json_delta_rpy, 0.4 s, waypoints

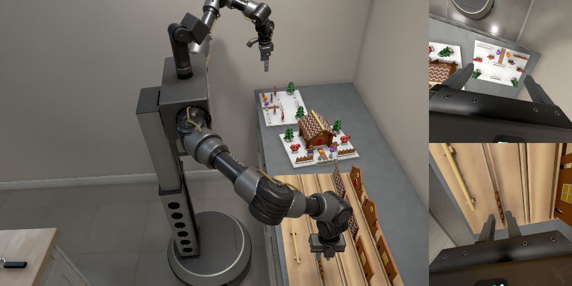R 482 -549 92, 0 0 -100, 100 -9 0, 24. L 440 453 333, 0 0 -100, 0 100 0, 110. Base. Camera 169 -1086 1189, -3 74 -67, 99 -5 -10

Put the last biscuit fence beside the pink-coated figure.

{"right": {"position": {"x": -1.5, "y": -1.8, "z": -53.7}, "rotation": {"roll": 0.0, "pitch": -0.8, "yaw": 0.2}}, "left": {"position": {"x": 0.5, "y": 0.3, "z": -0.3}}}
